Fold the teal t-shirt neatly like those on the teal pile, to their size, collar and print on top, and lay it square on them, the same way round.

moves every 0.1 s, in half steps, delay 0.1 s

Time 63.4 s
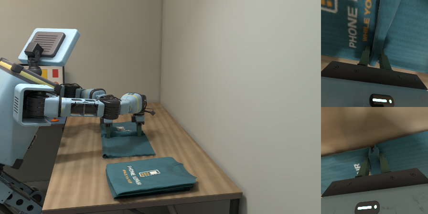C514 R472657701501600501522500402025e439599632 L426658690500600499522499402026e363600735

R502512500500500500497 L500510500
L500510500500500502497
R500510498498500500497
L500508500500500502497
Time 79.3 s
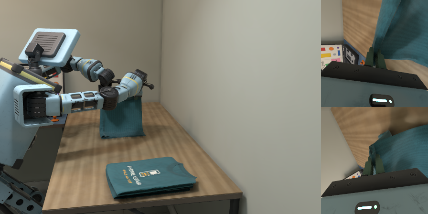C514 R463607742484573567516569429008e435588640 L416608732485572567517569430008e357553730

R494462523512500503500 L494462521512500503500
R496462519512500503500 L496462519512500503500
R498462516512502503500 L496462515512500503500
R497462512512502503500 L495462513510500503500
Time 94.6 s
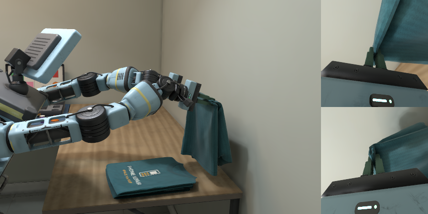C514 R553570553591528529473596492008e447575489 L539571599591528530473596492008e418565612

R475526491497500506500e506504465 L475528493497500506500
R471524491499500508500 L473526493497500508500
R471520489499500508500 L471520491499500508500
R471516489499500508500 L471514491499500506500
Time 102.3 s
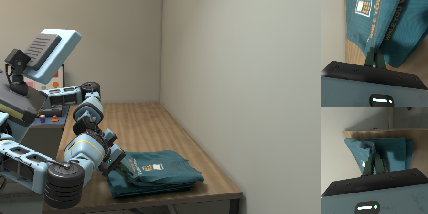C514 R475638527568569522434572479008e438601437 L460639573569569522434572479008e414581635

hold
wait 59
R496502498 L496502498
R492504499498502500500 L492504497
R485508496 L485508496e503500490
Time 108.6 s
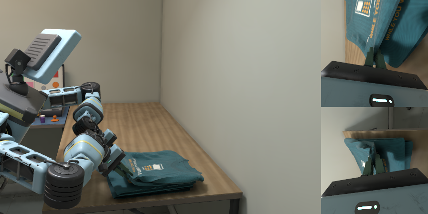C514 R474639527568569522434572479008e438602437 L459639572569569522434572479008e414581635

R481510494500500498500 L481512494500498500500e505500487
R479512492 L477514492
R477514492 L477514492
R477514494 L477512494
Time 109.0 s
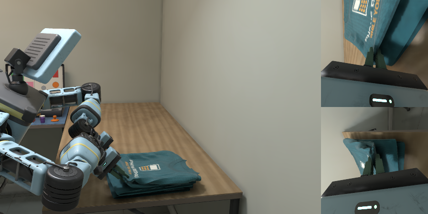C514 R470641525569569522435573479008e437603437 L455642571569569523434572478008e415581633

R479514494 L479512494502500498500
R483510494500500500500 L483510494
R489506495 L489508495
hold
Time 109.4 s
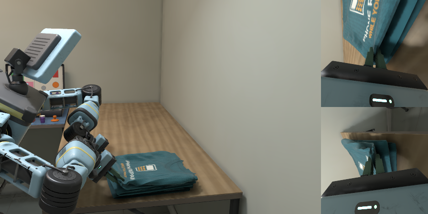C514 R466643524570568522435573479008e436605436 L451644570569568523435573479008e416583631

L498500500
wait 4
R498500500
hold
hold
hold
R500500500
hold
R500500500500498500519 L500500500500500500519
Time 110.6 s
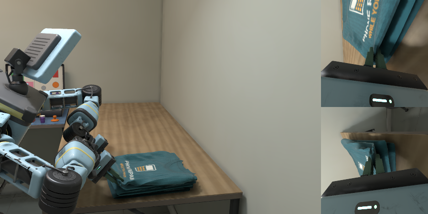C514 R466644524570568522435573479008e436605436 L451644570569568523435573479008e416584631

hold
R500500500500500500500
R500500500
hold
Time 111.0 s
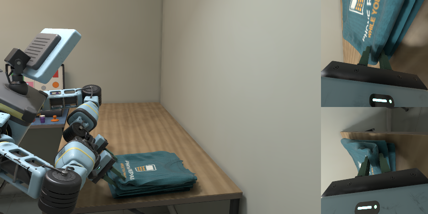C514 R466644524570568522435573478027e436605435 L451644570569568523435573479027e416584631

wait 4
R498500498502498500500 L498502500
R496500498 L496502498
R494500499500500502500 L494500497500500502500
R490500497 L492500497498500502500
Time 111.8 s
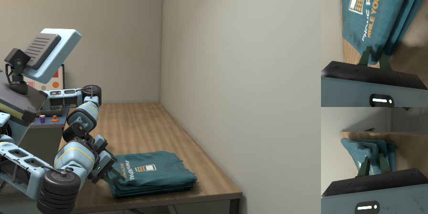C514 R465644524569568523435573478027e436605434 L450645569569568523435573479027e416584631

R487500495500500502500e500492498 L488502497498500502500
R483502494498500504500 L485502496498500504500
R481502494499502506500 L483500494499500506500
R479502494499502506500 L481500494499500506500
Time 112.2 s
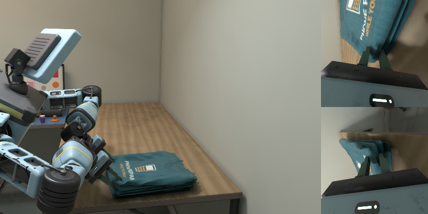C514 R462644523568570523433571478027e436604434 L448645569567570522433571478027e416584630

R479500494497500506500 L479500494499502506500
R479500492497500506500 L477500494497502508500
R477498492497500508500 L477498492497500508500
R475496491497500510500 L475496493497498510500
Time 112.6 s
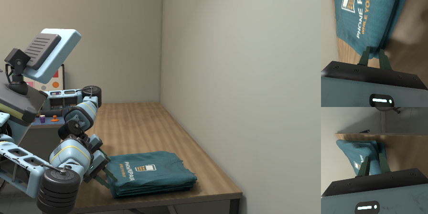C514 R458644522564574521430568477027e436604434 L443645567564574520429567477027e416585631

R473494491495500513500 L473494491497500510500e502492496
R475492493495500513500 L477492492495500513500
R483488496495500513500 L483490494495500513500
R489484495496500515500 L488484497496500515500
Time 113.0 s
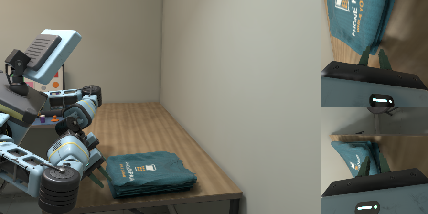C514 R452642520558580519424561475027e436603434 L438643566557580518424560475027e417584630

R493478495496500515500 L492478501496500515500
R499470492496500515500e500468500 L494468505496500515500
R501460490496500515500e500462496 L495460507496500515500
R503452490496500515500 L495452509496500515500
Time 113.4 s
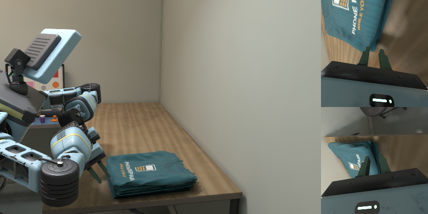C514 R451637518549586516418551474027e437598434 L436637566548586516418551474027e415581633

R503448488496500515500 L495448513496500515500
R505446487495500511500 L497446512497500510500
R505448489497500506500 L497448512497500508500
R507448489499500506500 L499448512499500506500
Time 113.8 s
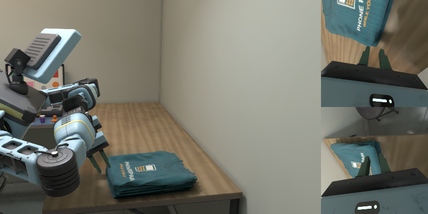C514 R452625516540591513414543472027e437590433 L435626568540591513414542473027e412576638

R511448489499500506500 L504446516498498504500
R517446490 L508446515498498504500
R519446492498500502500 L510444517498500504500
R519446492498500502500 L510446519
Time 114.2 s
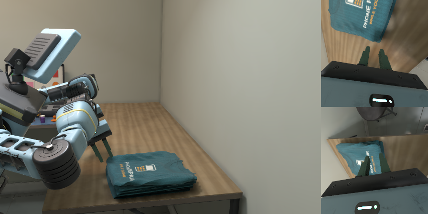C514 R454614514537592513413539471027e436585432 L436614571537592512412538471027e409571641

R519450494498500502500e498472502 L512452517500500502500e483468512
R517460494 L512460515e479454508
R515468494 L509466513e481462508
R512474497 L507474509e489480505
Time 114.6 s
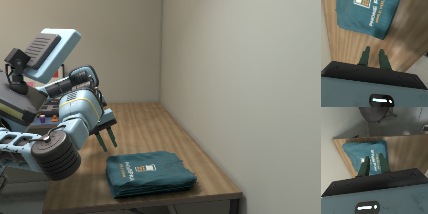C514 R458604512536593512412538471027e436579433 L439604575536593512412537471027e405563644

R508484499 L505484506e494490503
R504492500 L502492502
L500496500
hold
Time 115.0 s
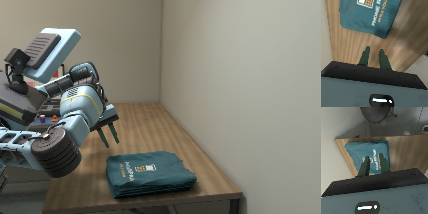C514 R460601512536593512412538471027e436577433 L439601576535593512412537471027e404560644

hold
hold
B503500500
B514500500
B527500500
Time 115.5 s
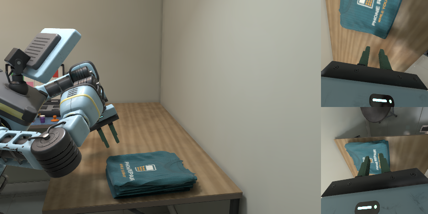C514 R460600512536592512412538471027e436577433 L440601576536593512412538471027e404560645

B531500500
B523500500
hold
hold
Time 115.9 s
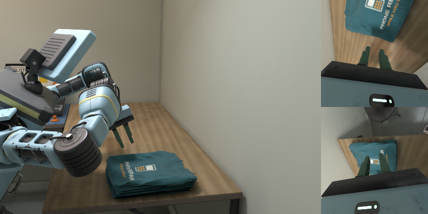C514 R473601515535593512412537471027e447577436 L452602579535593511412537471027e415560647

hold
hold
R506502501
hold
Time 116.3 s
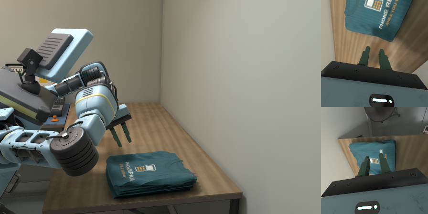C514 R471601514536593512412538471027e447577436 L450601578536593512412537471027e414560647

hold
hold
hold
R506502501500500500540 L504500504500500500540
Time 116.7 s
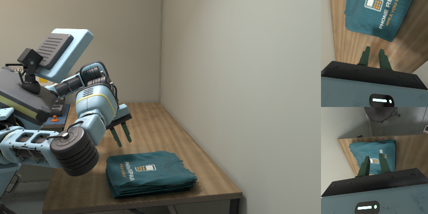C514 R471600514536593512412538471027e447577436 L450601578536593512412537471027e415560647

R510502501500500502540 L509500507500500502540
R518502500498500502540 L515502512498500502540
R528504501498500504540 L524504518498500504540
R539508504499500506540 L533508525499500506540
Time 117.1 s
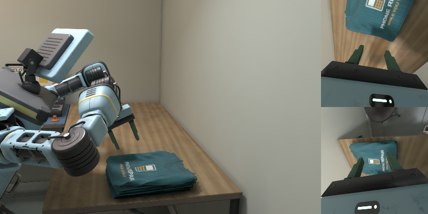C514 R474601514535593512412537471072e447578436 L453601580534593511411536471068e414561648

R547510505499500506530 L540510532499500506535
R555514504497500506500 L548512537499500506500
R561518505497500508500 L553516541497500508500
R563522505497502510500 L555522540497500508500
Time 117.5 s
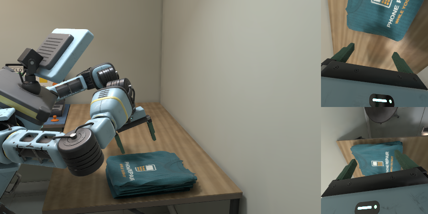C514 R484603515530595510410531470110e450579440 L462604587529595510409531471110e414565650

R563526505497502510500 L553524541497500508500
R561528503497500508500 L550526539497500510500e504518502
R557528504497500508500 L548530535497500510500e506514497
R553532504497500508500 L546532533497500508500
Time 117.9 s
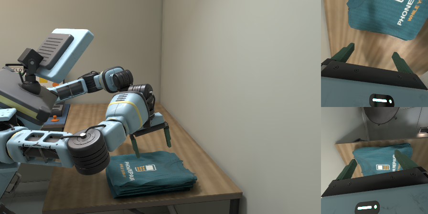C514 R498609516522597508408523470110e453582446 L473609596522597507407523470110e414570652

R549534505495500509500e511504531 L544534531497500508500
R547536503495500509500 L541536528497500508500
R543536503497500510500 L539536526497500508500
R539540504497500510500 L535538524499500510500
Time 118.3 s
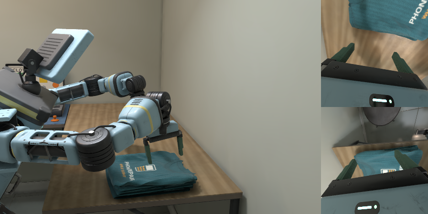C514 R508617517515599504406515469110e456583454 L482617602515599504406515470110e417574650

R535538504497502508500 L532540521499500510500
R530540503497502508500 L530542517497500508500
R528542503497500508500 L528542515497500508500
R526546503497500506500 L524546514499500506500
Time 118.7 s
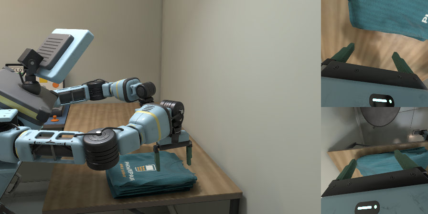C514 R515625518507600502405507470110e458586462 L489626607507600502405508470110e420579647

R525550503498500504500 L523550512498500504500
R521556504498500504500 L521556510498500504500e508522485
R518556502498500504500 L519556510498500504500
R514552502 L515554508498500504500
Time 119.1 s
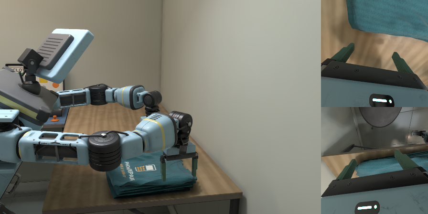C514 R520636519503600501405503470110e460590469 L494637609503600501405503470110e423584643

R510546503500500502500 L511548505
R506538501498500502500 L508538503500500502500
R504528502498500502500 L506530501
R502518502 L502520502500500502500
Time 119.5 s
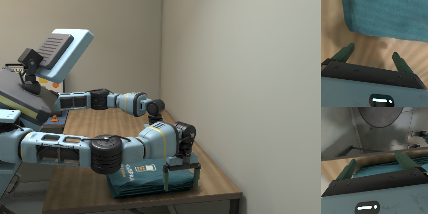C514 R523646519501600500405500470110e460594474 L496647610500600500405500470110e425589639

R502512500 L502512502
L500506500
R500502500
R500500500 L500500500
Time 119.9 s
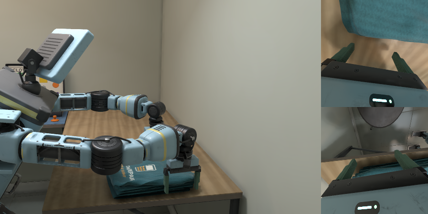C514 R523648519500600500405500469110e460596475 L497649610500600500405500470110e425591638

hold
R500500500500500500460 L500500498500500500460
R500500500500500500460 L502500498
R498502502500500500460 L504502498
R498504504500500500468 L506504497
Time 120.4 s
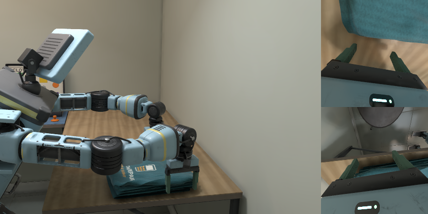C514 R523648519500600500405500469090e460596475 L497649610500600500405500470090e425591638

R499504506 L506506495
R497504508 L508508495
R497504508 L508508495
R497504508 L507506493
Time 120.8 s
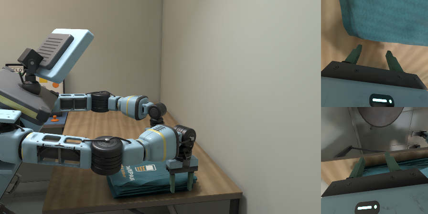C514 R522649520500600500405500470058e460596475 L498650609500600500405500470070e426592636

R497504508 L507504491498500498500
R497504508 L507502493
R497502508 L507502493
R497500510e500492504 L507502489
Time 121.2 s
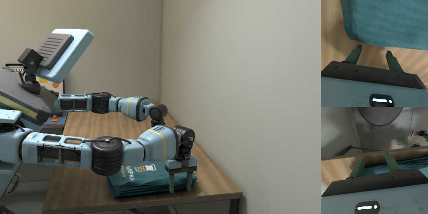C514 R522650522500600500405500469058e460597476 L500651608500600499405500469070e427593634

R497500508 L505500489
R497498508 L503500490
R497500508 L503500490
R497500508 L503500490
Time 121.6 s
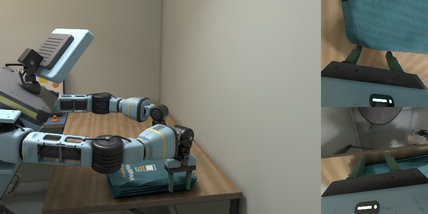C514 R521650524500600500405500470058e460596477 L501651606500600499405500469070e428593632

R499500506 L505500489
R499500506 L505500487
R497500506 L503500488
R497500508 L503500490
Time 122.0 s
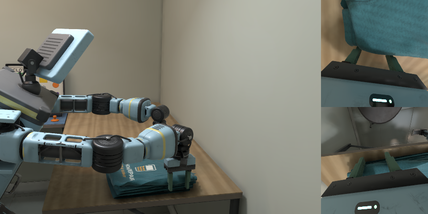C514 R521650526500600500405500469058e460596478 L502652603500600499405500469070e429593629

R497498510 L503500490
R497498510 L503498488
R497496508 L503496488
R497496508 L503494488500500500500
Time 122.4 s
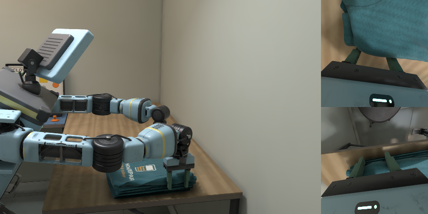C514 R520650528500600499405500470058e460596479 L502651601500600500405500469070e429593627

R500502500 L500502500
L500506502
L500506502
hold
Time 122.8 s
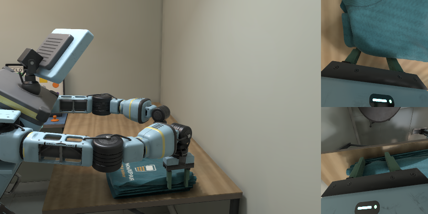C514 R520649528500600500405500470058e460596479 L502652601500600500405500469070e430593627

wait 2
R500502500 L500502500
L500500498
R498498500502500502500 L500496498
L500492498
R500496500 L500490500
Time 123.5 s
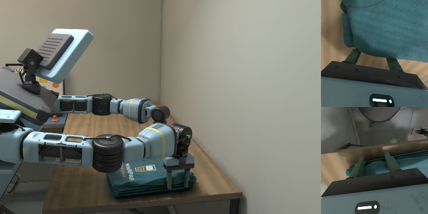C514 R520649528500600500405500470058e460596479 L502651600500600500405500469070e430593627

R500496500 L500492500
R500496502 L500494500
R500498504 L502496498
R499498506 L501498494
